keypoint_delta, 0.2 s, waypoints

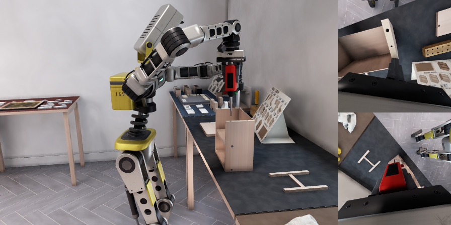R 253 192 1249, 1 100 -1, -91 1 41, 42. L 333 366 1531, 2 100 0, 41 0 91, 0. Base. Camera 1432, -1 25 97, 100 3 0

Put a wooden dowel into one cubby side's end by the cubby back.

R504500499490501505508500497 L501480511500500502496500494 B500500500
